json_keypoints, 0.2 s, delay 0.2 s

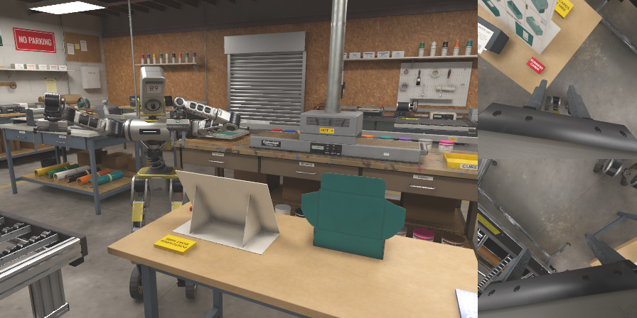R 546 -312 348, 6 -11 -99, -57 81 -12, 110. L 350 202 327, 37 0 -93, 0 -100 0, 41. Base. Camera 1969 514 638, -97 -1 -23, -1 100 0
{"right": {"points": [539.2, -298.6, 466.6, 583.7, -364.3, 355.6, 509.2, -259.0, 339.5]}, "left": {"points": [305.5, 202.0, 438.3, 350.3, 171.9, 326.9, 350.4, 232.4, 327.1]}, "base": [0.0, 0.0, 0.000]}

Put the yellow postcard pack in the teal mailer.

{"right": {"points": [539.2, -298.4, 466.5, 583.9, -364.2, 355.5, 509.4, -258.9, 339.3]}, "left": {"points": [305.8, 202.0, 438.2, 350.6, 172.0, 326.8, 350.7, 232.5, 326.9]}, "base": [34.8, 4.6, 0.244]}
